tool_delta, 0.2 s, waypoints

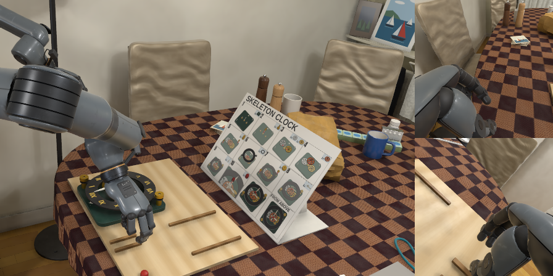R -94 661 806, 5 100 3, 69 -1 -72, 32, tips 17 21 124, 26 70 125, 6 70 125, -13 40 66. L -366 561 1307, 45 84 -29, -40 -10 -91, 13, tips 16 -26 123, 25 -67 125, 6 -43 74, -13 -40 67. Base. Camera 736, 5 44 90, 99 -11 0

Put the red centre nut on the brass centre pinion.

R490521505500499489491t500503500i500499500m500499500r500500501 L500500500500500500501t500500500i499500500m500500500r500500500 B500500500
